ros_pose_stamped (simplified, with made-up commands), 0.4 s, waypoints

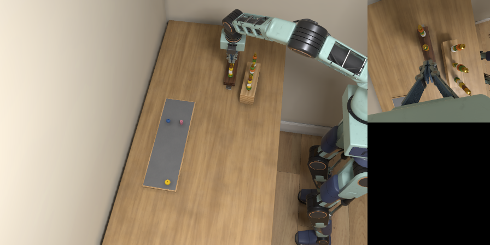R 547 -233 138, 0 -26 -97, -100 0 0, 0. Base. Camera 483 1000 1468, 13 -55 -83, -98 -18 -3
pose: {position: {x: 0.5470, y: -0.2334, z: 0.1379}, orientation: {x: 0.701, y: -0.701, z: 0.094, w: 0.091}}
gripper: {position: 0.0004}
base: {forward: 0.0000, left: 0.0000, turn_left: 0.000}

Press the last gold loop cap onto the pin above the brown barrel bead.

pose: {position: {x: 0.5472, y: -0.2338, z: 0.1359}, orientation: {x: 0.701, y: -0.701, z: 0.094, w: 0.091}}
gripper: {position: 0.0000}
